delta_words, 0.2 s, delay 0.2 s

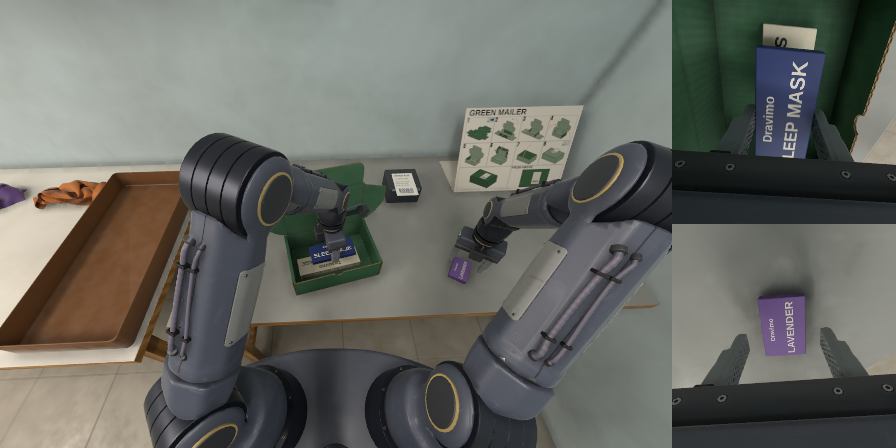R 384 667 373, 0 100 0, 87 0 -49, 72. L -11 638 401, 0 100 0, 26 -1 -97, 55. Base. Head 0 52. Camera 721, 0 79 61, 100 0 0

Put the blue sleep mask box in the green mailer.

R left 1 down 38 tipaway 0 close 24 L left 1 down 42 tipaway 0 open 13 B500500500 E500500
